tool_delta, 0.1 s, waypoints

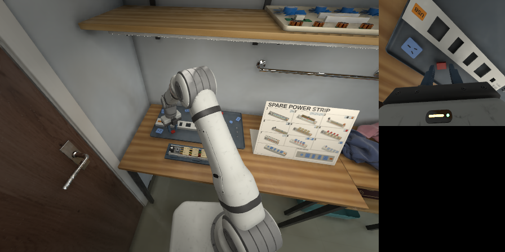R -105 691 600, 0 100 0, 81 0 58, 36. Base. Camera 726, 0 74 67, 100 0 0

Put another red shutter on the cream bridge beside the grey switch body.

R500500513501501499500
